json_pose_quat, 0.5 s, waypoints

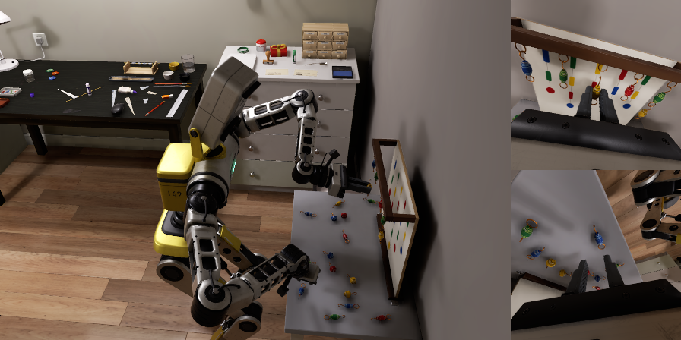R 359 -213 70, 19 39 -90, -94 33 -6, 30. L 538 -19 299, 97 0 -24, 0 -100 1, 14. Base. Camera 333 -1134 1205, -10 79 -61, 99 11 -3
{"right": {"position": [0.359, -0.213, 0.070], "rotation": [0.198, -0.570, 0.791, 0.104], "gripper": 0.030}, "left": {"position": [0.538, -0.019, 0.299], "rotation": [0.002, 0.787, 0.003, 0.616], "gripper": 0.014}, "base": [0.000, 0.000, 0.000]}

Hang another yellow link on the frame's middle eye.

{"right": {"position": [0.349, -0.217, 0.059], "rotation": [0.163, -0.605, 0.769, 0.128]}, "left": {"position": [0.541, -0.021, 0.304], "rotation": [0.001, 0.776, -0.003, 0.630], "gripper": 0.009}}
